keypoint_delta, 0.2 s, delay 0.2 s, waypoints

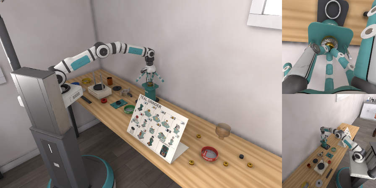R 51 776 1545, 1 100 1, 14 -1 99, 5, tips 0 -9 146, 113 -37 129, 9 7 146, -5 9 146, -113 -36 129. Base. Camera 983, -2 51 86, 100 4 0

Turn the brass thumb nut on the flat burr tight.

R499511500486500500512500499t500498501i500500500m497502501r499499500l500500500 B501500500
